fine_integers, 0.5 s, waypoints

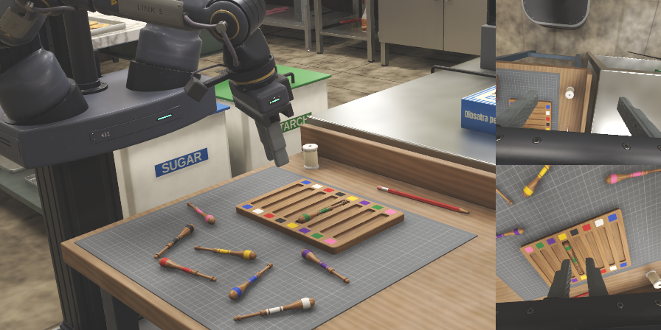R 650 -43 923, 3 22 -98, -96 28 4, 20. L 405 186 1062, 0 0 -100, 0 100 0, 110. Camera 1479 -739 1318, -74 57 -35, 63 77 -8
65022,-4293,92269,-17800,23887,2395,1956,40490,18607,106217,1,-31402,-3,11000

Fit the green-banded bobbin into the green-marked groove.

68102,-2138,88471,-20859,20831,2703,1956,40499,18591,106244,12,-31401,1,11000
